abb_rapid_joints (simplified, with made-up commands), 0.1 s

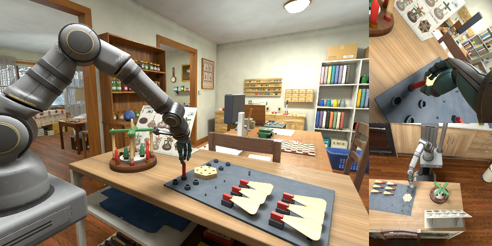R joints 27 31 -3 102 56 28 -84, 522 -181 933, 0 -1 -100, 99 13 0, 26, tips 12 20 105, 20 58 105, 5 59 105. Torso joints 579. Base. Camera -78 -561 1190, 84 53 -16, 53 -85 0
MoveAbsJ [27.1,31.1,-3.3,101.7,56.2,27.7,-83.8], v10, fine, tool0;
g_MoveTo 25.8;
Set_thumb [12.4,20.2,104.6];
Set_index [20.0,58.5,105.1];
Set_middle [5.0,58.7,105.3];
Set_torso [579.0];
Set_base [0.0,0.0,0.0];

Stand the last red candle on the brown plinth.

MoveAbsJ [28.2,33.6,-2.0,102.2,61.6,25.6,-89.5], v100, fine, tool0;
g_MoveTo 26.2;
Set_thumb [12.5,19.5,104.6];
Set_index [20.0,58.6,105.1];
Set_middle [4.9,58.8,105.3];
Set_base [-0.1,0.0,0.0];
